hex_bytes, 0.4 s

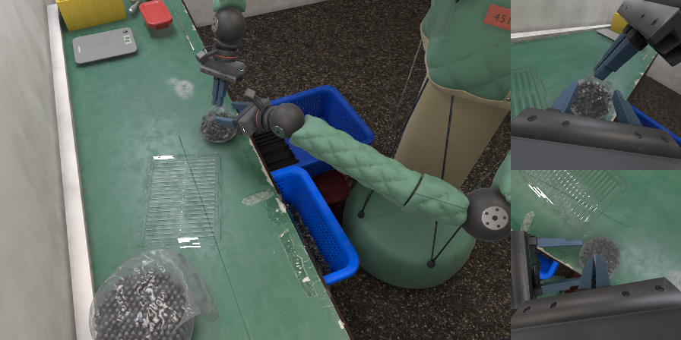R -113 769 869, -19 91 -36, -88 0 47, 4. L -84 791 845, -75 38 54, 59 0 81, 64. Camera 1614, -1 78 63, 100 1 0

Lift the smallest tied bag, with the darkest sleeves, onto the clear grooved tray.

8067FE803800800800FBF8017FB91A8008008006BD
